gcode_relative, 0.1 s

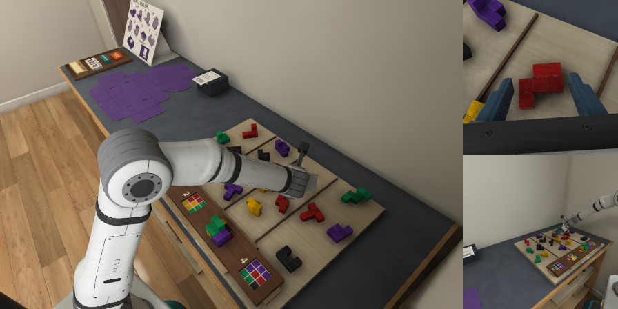R 653 -155 55, 67 23 -70, 32 -95 0, 66. Camera 88 -397 725, 54 49 -69, 62 -78 -6

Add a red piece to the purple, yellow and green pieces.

G91 G1 X0.4 Y-0.1 Z-4.7
